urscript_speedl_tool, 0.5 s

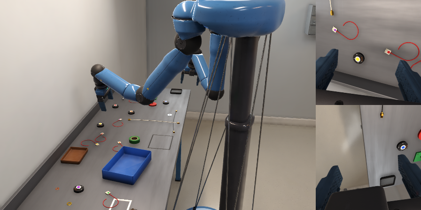R 209 689 2090, -10 95 29, -99 -12 5, 94. L -290 706 1759, 12 94 31, -27 33 -90, 94. Base. Camera 907, 0 38 93, 100 0 0

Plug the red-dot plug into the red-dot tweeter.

speedl(in_tool([0.000, 0.000, 0.000, 0.00, 0.00, 0.00]), a=5) # right
rq_move(0) # right
speedl(in_tool([-0.008, 0.079, -0.018, 0.16, 0.00, 1.48]), a=5) # left
rq_move(0) # left
set_base([0.000, 0.000, 0.000])
